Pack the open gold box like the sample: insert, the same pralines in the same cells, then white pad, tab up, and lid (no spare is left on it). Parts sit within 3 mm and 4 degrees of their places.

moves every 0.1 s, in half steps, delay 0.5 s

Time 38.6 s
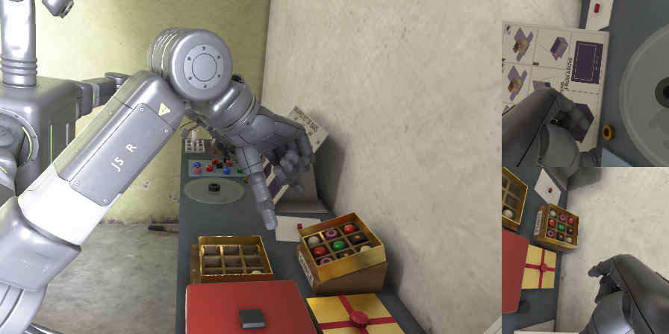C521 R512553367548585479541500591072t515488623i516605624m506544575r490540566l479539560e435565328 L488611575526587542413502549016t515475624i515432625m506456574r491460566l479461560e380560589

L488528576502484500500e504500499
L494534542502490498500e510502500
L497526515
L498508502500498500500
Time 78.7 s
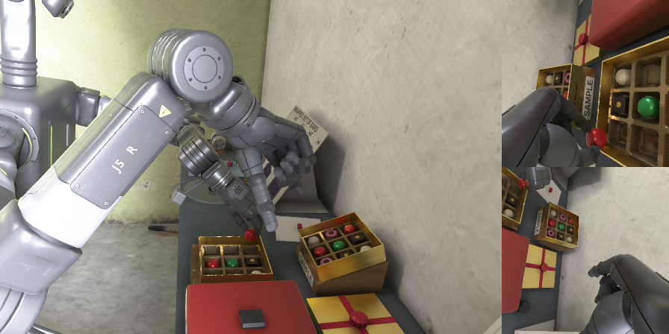C521 R512553366548585479541500591072t515488623i516605624m506544575r490540566l479539560e435565328 L506616450529588537419503558010t515471624i515437626m507456565r490458558l479459553e450577523

hold
hold
hold
hold
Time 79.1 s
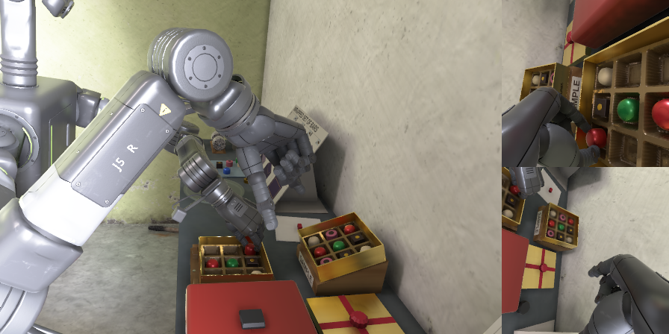C521 R512553367548585479541500591072t515488623i516605624m506544575r490540566l479539560e435565328 L506624450530588537419502559010t515471624i515437626m507456565r490458558l479459553e449581523

L496498503
L497496505
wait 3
L498500502t500494499i501506499
L498502502t500498500i500502500
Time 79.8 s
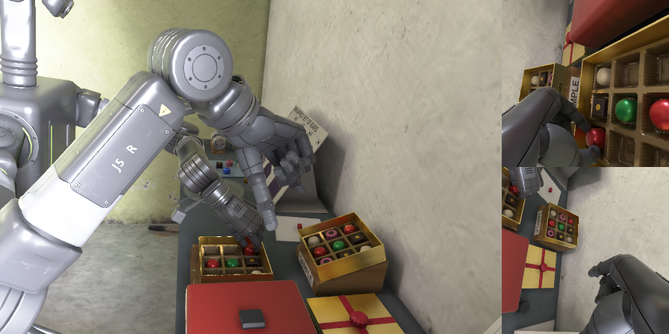C521 R512553366548585479541500591072t515488623i516605624m506544575r490540566l479539560e435565328 L506624450530588537419503559010t515471624i515437626m507456565r490458558l479459553e449582523

L496504503t500501500i500499500
L496502503t500501500
Lt500502500i500498500
L498496502t500503500i500496500m500500501r500500501l500500501
L498494502i500495500m500502503r500501504l500502503
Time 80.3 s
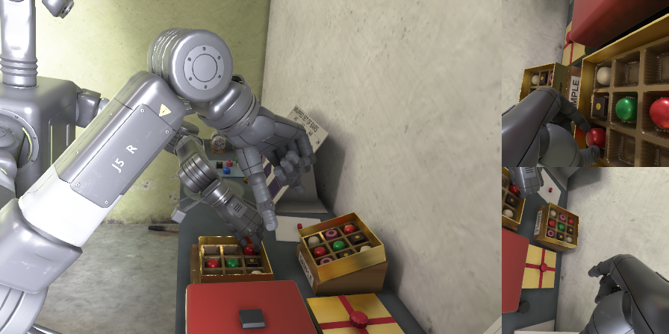C521 R512553366548585479541500591072t515488623i516605624m506544575r490540566l479539560e435565328 L506624450530588537419502559011t515472624i515436626m507456565r490458558l479459553e449582523

L498488502m500502504
L498468500r500502503l501502503
L497446505m499499505r500501503l501501502
L487432529m499499505r500501503
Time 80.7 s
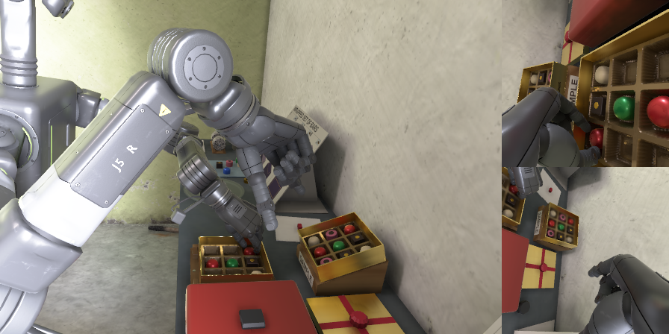C521 R512553367548585479541500591072t515488623i516605624m506544575r490540566l479539560e435565328 L505624450530588536419503559013t515474625i515434626m507456565r490458558l478459553e449582523

L474434564m500500502l500500502e491466561
L461454601m500500502r500500502e474474597
L451478626m500499502r500500502e454488619
L445496639m500499502l500500501e435500629
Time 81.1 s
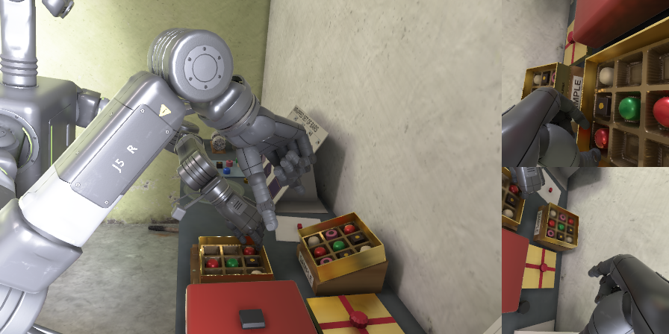C521 R512553367548585479541500591072t515488623i516605624m506544575r490540566l479539560e435565328 L506619450530588536420503559016t515475625i515431626m507458570r490460562l479461556e450579524

L445500639l501500501e422500625
L445502639e408496622
L445502639e394490614
L446502641e379486609
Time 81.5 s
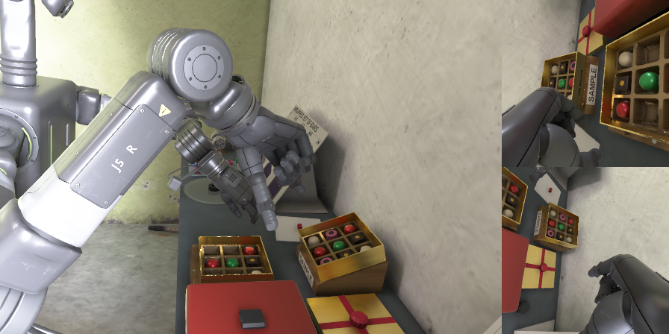C521 R512553367548585479541500591072t515488623i516605624m506544575r490540566l479539560e435565328 L499610468530588536420503559017t515476625i515430626m506457573r490460565l478461558e445575541

L445502639e368478597
L445504639e358472585
L445502639e349468570
L447502639e347464552
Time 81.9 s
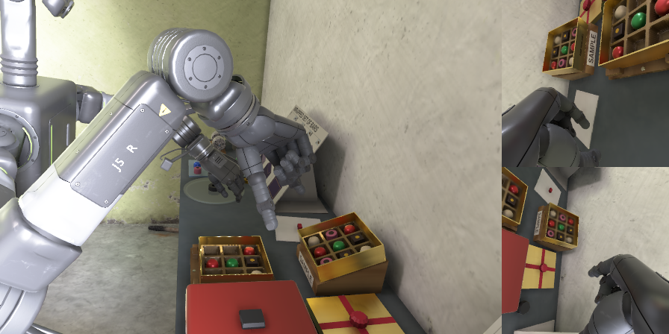C521 R512553367548585479541500591072t515488623i516605624m506544575r490540566l479539560e434565328 L489610495530588536420503559017t515476625i515430626m506457574r490460566l479461559e427574566

L447500639500498500500e344456538
L445502639
L445502637
L447502637
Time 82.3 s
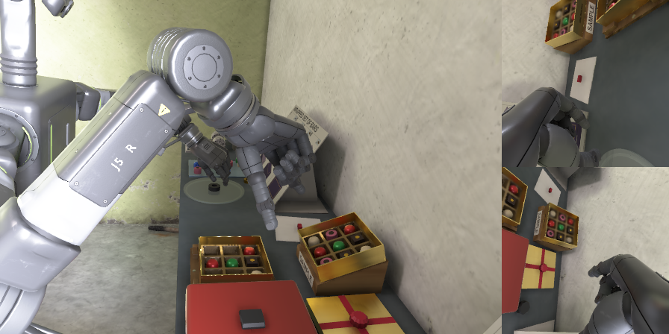C521 R512553367548585479541500591072t515488623i516605624m506544575r490540566l479539560e434565328 L478611523530588536420503559017t515476625i515430626m507457574r490460566l479461559e399569584

L449502636
L452510630
L459518612
L469532579
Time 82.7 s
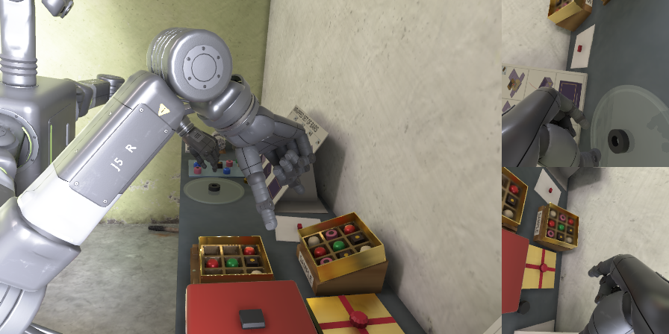C521 R512553367548585479541500591072t515488623i516605624m506544575r490540566l479539560e435565328 L468612550530588536419503559017t515476625i515430626m507456574r490460566l479461559e369560589

L482536544
L493528516
L499510504
hold
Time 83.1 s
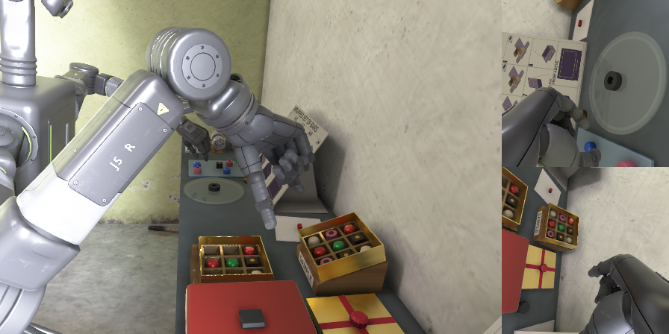C521 R512553367548585479541500591072t515488623i516605624m506544575r490540566l479539560e435565328 L458614576530588536419503559017t515476625i515430626m507457574r490460566l479461559e351554586

hold
hold
hold
hold
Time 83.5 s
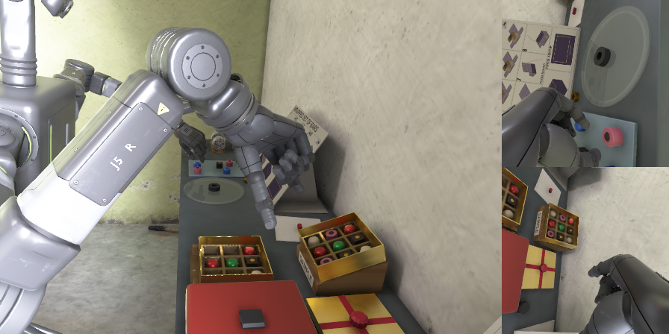C521 R512553367548585478541500591072t515488623i516605624m506544575r490540566l479539560e435565328 L456619582530588536419503559017t515476625i515430626m507456574r490460566l479461559e350553586

L503500495
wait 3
L500516500t500503500i500498500
L500532502
L500542500
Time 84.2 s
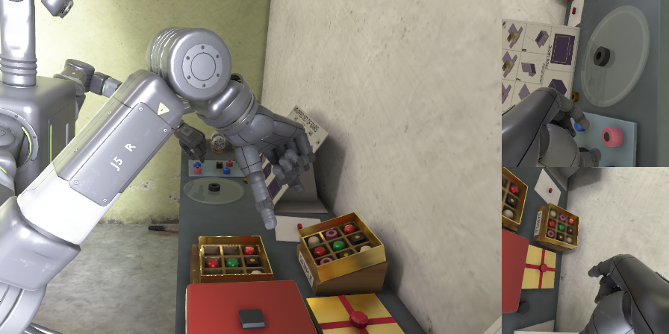C521 R512553367548585479541500591072t515488623i516605624m506544575r490540566l479539560e435565328 L456619581530588536419503559017t515476625i515430626m507456574r490460566l479461559e350553586

L500536500
L500522500
L500506500
hold
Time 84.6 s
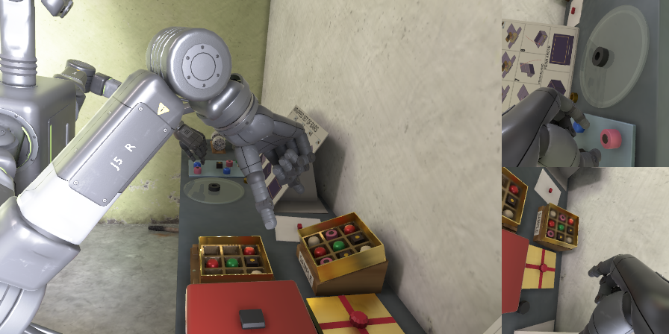C521 R512553367548585479541500591072t515488623i516605624m506544575r490540566l479539560e435565328 L456622581529588536419503559020t515478625i515429626m506456574r490460566l479461559e351553586

hold
hold
hold
hold
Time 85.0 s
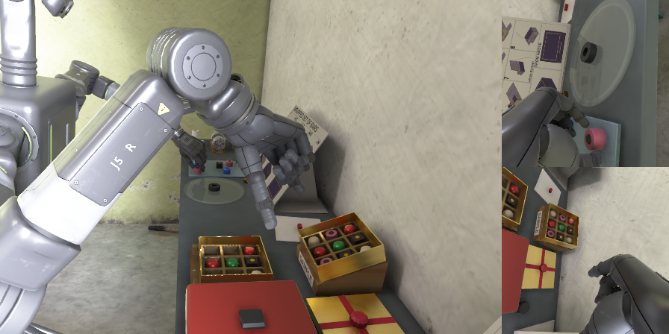C521 R512553367548585478541500591072t515488623i516605624m506544575r490540566l479539560e435565328 L456627581530588536419503559021t515479625i515428626m506456574r490460566l479461559e353554586

L500498502
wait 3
Lt500494500i499507500
hold
Lt500494500i500507500
Lt500495500i501508500
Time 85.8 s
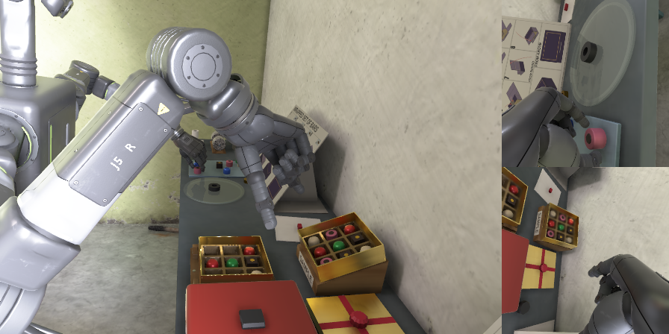C521 R512553367548585478541500591072t515488623i516605624m506544575r490540566l479539560e435565328 L456627582530588536419503559021t515479625i515428626m506456574r490460566l479461559e353554586

Lt500497499i501506498
Lt501493498i502509497m500500497r500500498l500499498
L498486500t501492498i501508497r500500497
L500462500t501490498i501508498m500500497l501500497
L503434485m500500497r500500497l501500498
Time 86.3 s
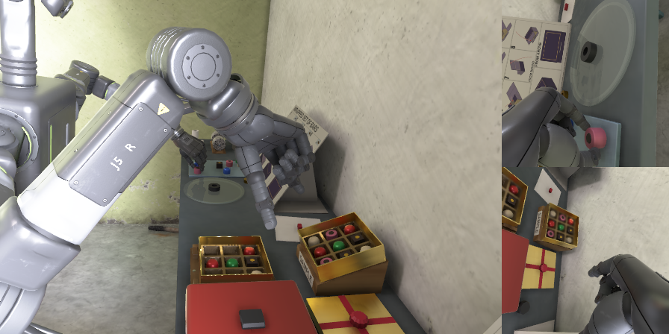C521 R512553367548585479541500591072t515488623i516605624m506544575r490540566l479539560e435565328 L456627582530588536419503559013t515474625i515434626m507456574r490460566l479461559e353554586

L511418461m500500497r500500497l501500498e491502498
L519428431e507510503
L529454407m500500497r500500497l500500498
L532482390
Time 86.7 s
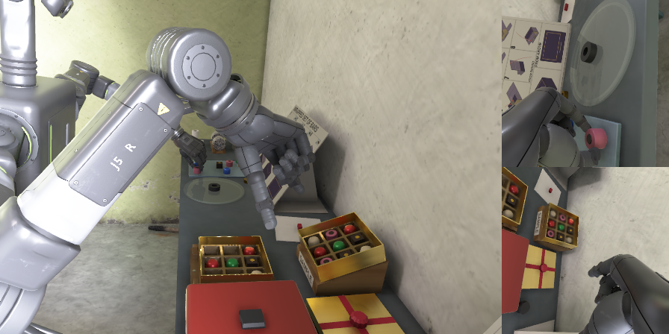C521 R512553367548585478541500591072t515488623i516605624m506544575r490540566l479539560e435565328 L456626582529588536419503559012t515474624i515437625m507456572r490460564l479461557e351553586

L534494383m500500497l500499498
L534498383m500500497r500499498
L534500381
L532500384
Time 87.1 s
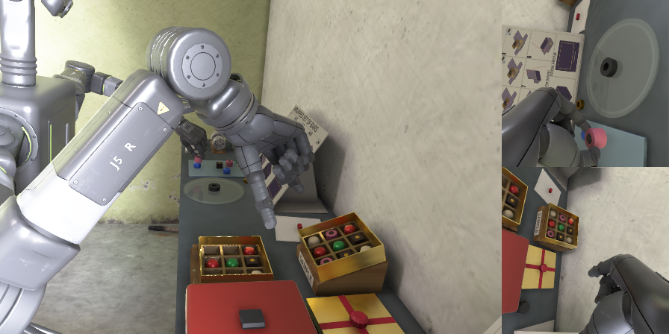C521 R512553367548585478541500591072t515488623i516605624m506544575r490540566l479539560e435565328 L458612572530588537419503559012t515473625i515437626m507456569r490460561l479461555e353555587

L532500384e620536491
L532498384m500499500r499499499l500499499e628534479
L532498384e634534466
L532498384e634536454
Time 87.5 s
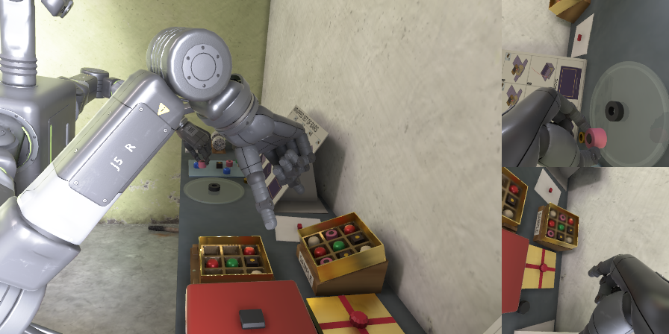C521 R512553367548585478541500591072t515488623i516605624m506544575r490540566l479539560e435565328 L465611549529588537419503559012t515473625i515437626m507456565r490460559l479460553e370561589

L533500386e631532440
L532498384e627528429
L530498384e621524418
L530498384e611520409
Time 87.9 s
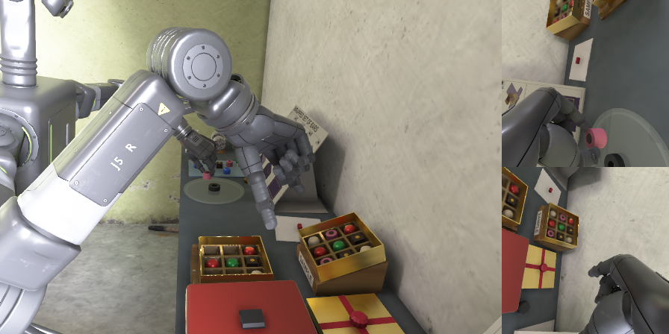C521 R512553367548585478541500591072t515488623i516605624m506544575r490540566l479539560e435565328 L472611526529588537419503559012t515473625i515437626m507456564r490459558l479459552e395568585

L530498384e601516401
L530498384e588510397
L530498384e579508393
L531498386e568504391
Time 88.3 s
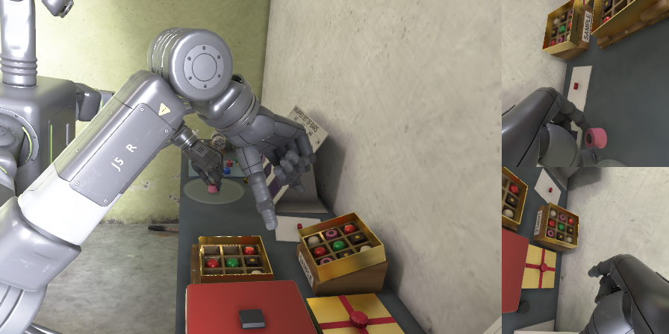C521 R512553367548585478541500591072t515488623i516605624m506544575r490540566l479539560e435565328 L479611503529588537419503559012t515473625i515437626m507455564r490458557l478459552e421574571

L531498386
L530502392
L525512399
L520528423
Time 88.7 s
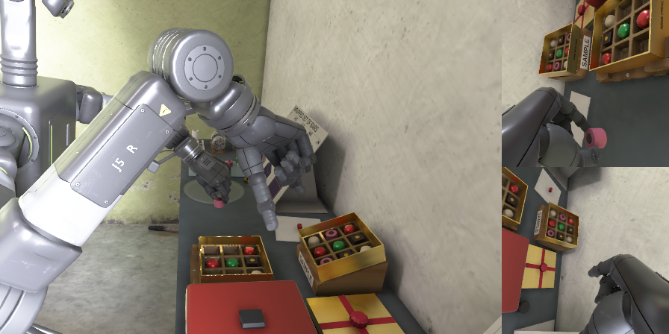C521 R512553366548585479541500591072t515488623i516605624m506544575r490540566l479539560e435565328 L485611479529588537419502559012t515473625i515437626m507455564r490458557l478459552e439576550

L510546457
L502554487e495524487
L498548502
L499532504
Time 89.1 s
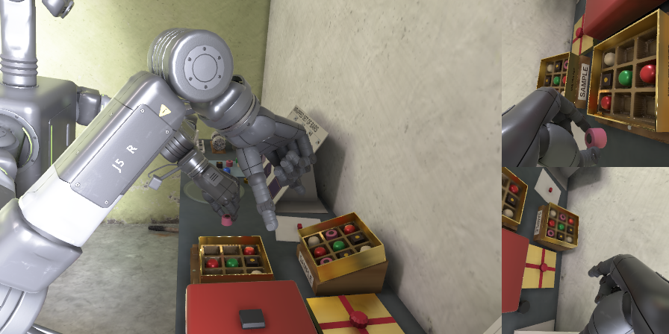C521 R512553366548585479541500591072t515488623i516605624m506544575r490540566l479539560e435565328 L492611456529588537419502558012t515473624i515437626m507455564r490458557l478459552e449578529

L498516502
hold
hold
hold
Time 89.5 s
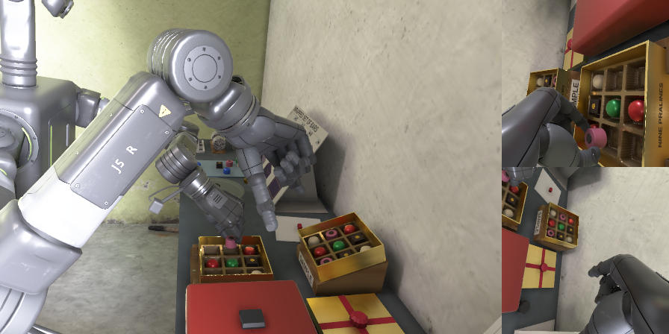C521 R512553367548585479541500591072t515488623i516605624m506544575r490540566l479539560e435565328 L494621448529588537419502559012t515473624i515437626m507455564r490458557l478459552e449582523

hold
hold
hold
L496496503
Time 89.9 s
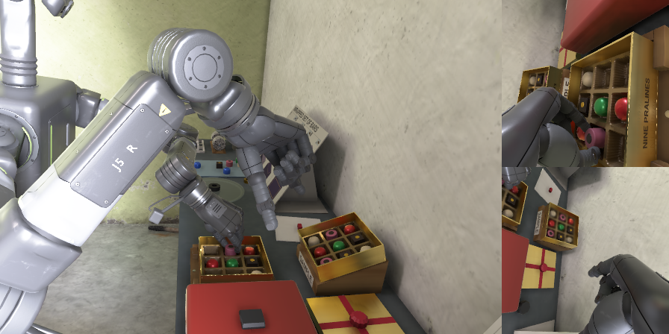C521 R512553366548585479541500591072t515488623i516605624m506544575r490540566l479539560e435565328 L494624448529588537419503559012t515473624i515437626m507455564r490458557l478459552e448583524

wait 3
Lt501496499i500504499
L496500503t500501500i500501500
Li500499500
L498502502t500501500i500498500
Lt500502500i500498500
L498496502t500503500i500497500
Lt500504500i500495500m500500502r500500502l500501502
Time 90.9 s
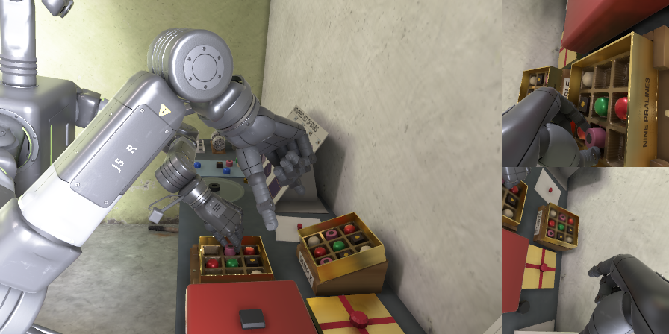C521 R512553366548585479541500591072t515488623i516605624m506544575r490540566l479539560e435565328 L494624448529588537419503559013t515473625i515436626m507455564r490458557l478459552e448583524

L498488500m500503504r500500504l500501503
L498470500t500501500i500498500m499501508r500501503
L497448505t500499500r501503504l501502503
L497434529496492501500m500500503r501502504l501502503
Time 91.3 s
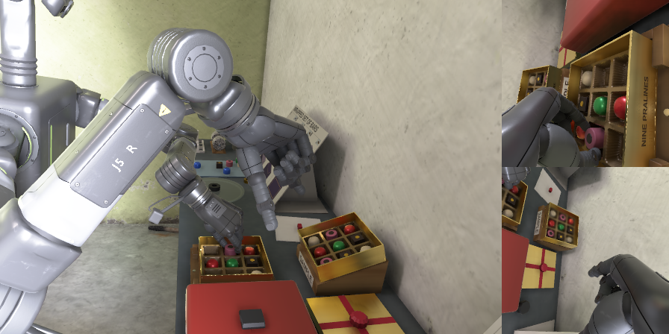C521 R512553367548585479541500591072t515488623i516605624m506544575r490540566l479539560e435565328 L494624448529588537419503559016t515475625i515434626m507455564r490458557l478459552e448584524

L499434559492484502500m500500502l501501503
L503452597490480502500m500500502r500500502e482480577
L502476626490480502500r499499501l500500502e466488600
L503492640491478504500r499499501e452498609
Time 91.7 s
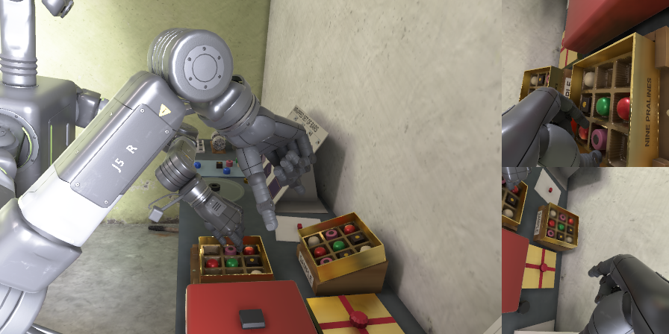C521 R512553367548585479541500591072t515488623i516605624m506544575r490540566l479539560e435565328 L494620448530588537419503559020t515478625i515429626m506457570r490459561l478460555e449581524

L501498642489476504500e439504608
L501500640488476502500r500499501e434502598
L501500642488474502500e427500596
L503500640486472503500e425496586
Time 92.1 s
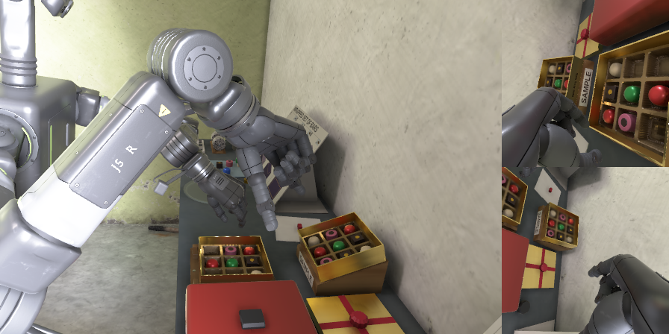C521 R512553366548585479541500591072t515488623i516605624m506544575r490540566l479539560e435565328 L494610462525590535414505550019t515477625i515430626m506457573r491461565l479461558e446577538

L503500640487472505500
L501500642487470505500
L501500642486470503500
L502500644486470503500
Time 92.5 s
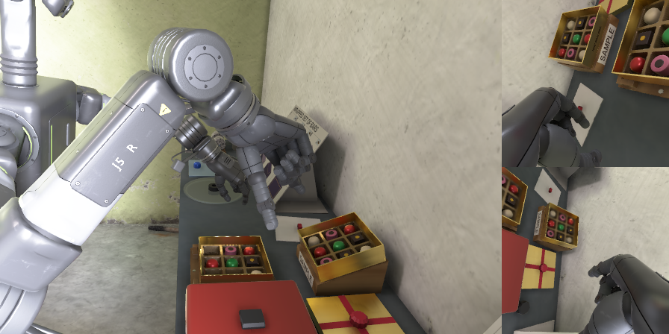C521 R512553367548585479541500591072t515488623i516605624m506544575r490540566l479539560e435565328 L495610490518593531406506535019t515477625i515430626m506457574r490460566l479462559e432578559

L501500642486472503500e429480544
L501500642486472503500e434478537
L502500644486472503500e443480529
L501500642487472505500
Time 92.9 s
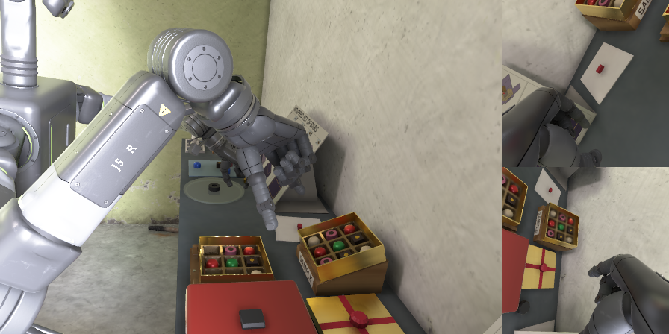C521 R512553367548585479541500591072t515488623i516605624m506544575r490540566l479539560e435565328 L495610518510597524401506515019t515477625i515430626m506457574r490460566l479462559e416577574

L501500642488472502500
L501500640488474502500
L501500642488476502500
L501500640490478502500
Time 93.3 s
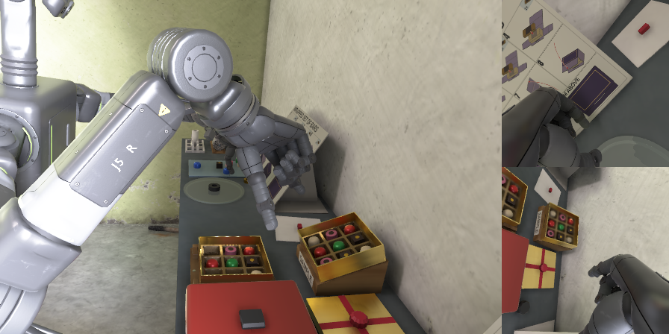C521 R512553367548585479541500591072t515488623i516605624m506544575r490540566l479539560e435565328 L496611546503599516400504495019t515477625i515430626m506457574r490460566l479462559e403573582

L500502638492480502500
L500510626492482502500e514492497
L501518610494484501500
L500528575496488501500
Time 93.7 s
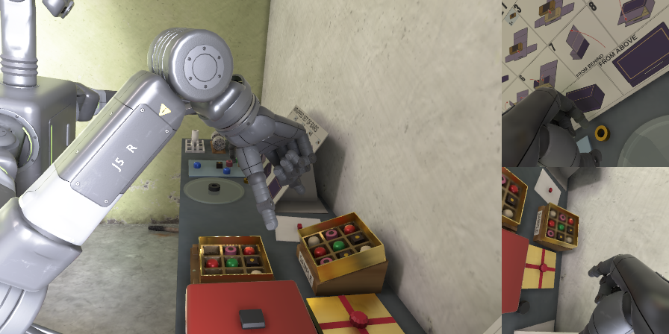C521 R512553367548585479541500591072t515488623i516605624m506544575r490540566l479539560e435565328 L496611575499600507403500476019t515477625i515430626m506457574r490460566l479462559e396571584

L498534541
L499524515
L497510505
hold
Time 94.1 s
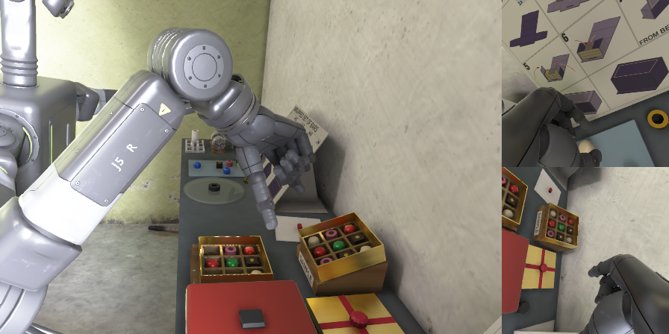C521 R512553367548585479541500591072t515488623i516605624m506544575r490540566l479539560e435565328 L497613601496600500407496463019t515477625i515430626m506457574r490460566l479462559e399570584

hold
hold
hold
hold
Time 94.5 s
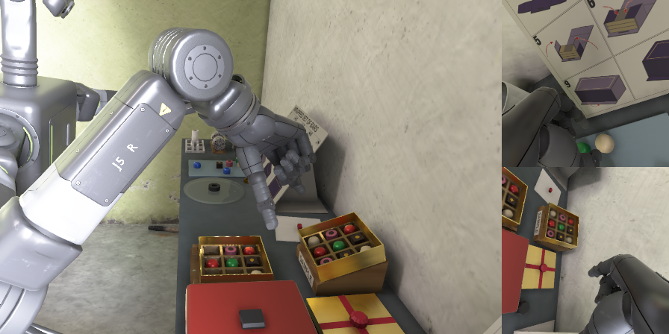C521 R512553367548585478541500591072t515488623i516605624m506544575r490540566l479539560e435565328 L497619609496600498409496460019t515477625i515430626m506457574r490460566l479462559e400572583

L499496496
hold
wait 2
L498514498
L497532496
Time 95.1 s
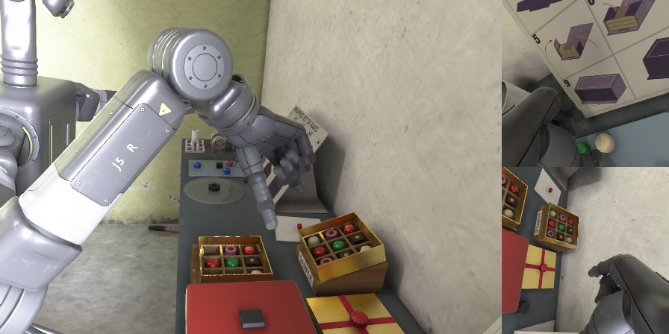C521 R512553367548585478541500591072t515488623i516605624m506544575r490540566l479539560e435565328 L497619609496600498409496460019t515477625i515430626m506457574r490460566l479462559e400572583

L497540496
L498534498
L498520500
L498508500
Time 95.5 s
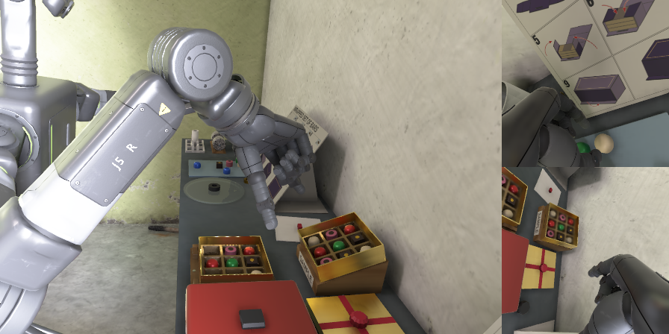C521 R512553367548585479541500591072t515488623i516605624m506544575r490540566l479539560e435565328 L497619609496600498409496460019t515477625i515430626m506457574r490460566l479462559e400572583

hold
hold
Lt500494500i500506500
hold
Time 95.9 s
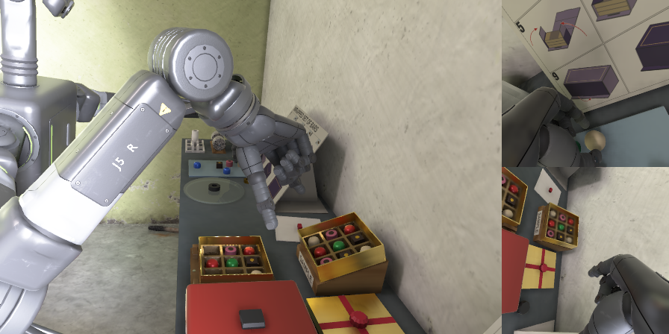C521 R512553367548585478541500591072t515488623i516605624m506544575r490540566l479539560e435565328 L497627609496600498409496460019t515477625i515430626m506457574r490460566l479462559e400575582

Li500507500
Lt499495500i500507500
Lt500497499i500505499l500499500
Lt500492498i501509497m500500497r500500497l501499498
L498484498i501508497
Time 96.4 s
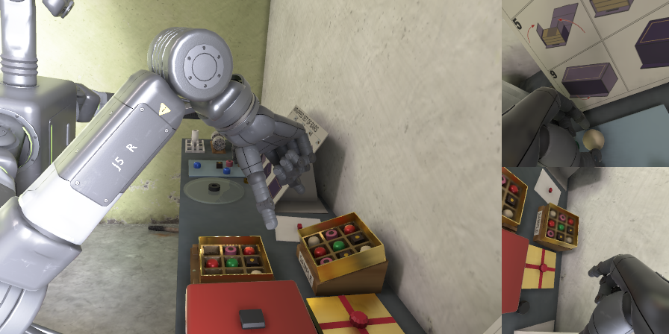C521 R512553367548585478541500591072t515488623i516605624m506544575r490540566l479539560e435565328 L497627609496600498409496460013t515473625i515433626m506457574r490460566l479462559e400575582

L498460498t501489498i501509498m500500497r500500497l501500497
L497432484500504500500m500500497r500500497
L494416456500512500500t500496499m500500497r500500497l500500498
L492426418500520500500t500498499i500503499m500500497r500500497l500500498
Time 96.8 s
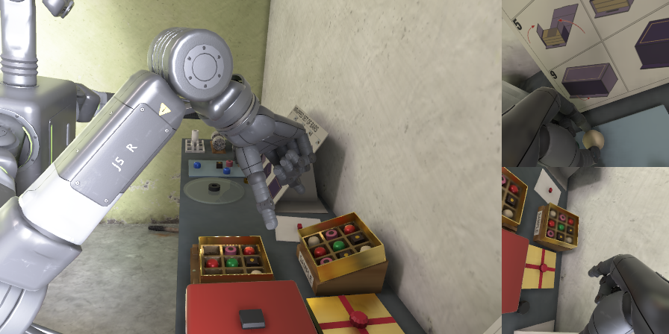C521 R512553367548585479541500591072t515488623i516605624m506544575r490540566l479539560e435565328 L497627609496600498409496460011t515472625i515436626m506457573r490459565l478461559e400575582

L490454384500524500500t499501502i500500502m500500505r500500505l500500504
L490482398500518500500r500500505
L494496448t500500502i500501502r500500505
Lt500496500i501505499
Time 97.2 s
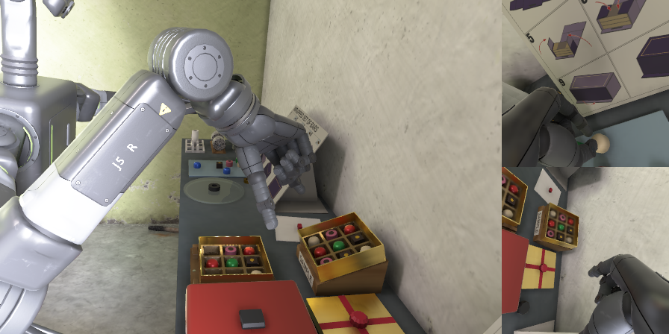C521 R512553367548585478541500591072t515488623i516605624m506544575r490540566l479539560e435565328 L496616605496600499407496463000t516462623i516445624m506456569r490460562l479461556e398572583

Lt500494500
Lt500497499i501505499
L498498498t501493498i501507498m500500498r500500498l500500498
Lt500496498i500506498m500500497r500500497
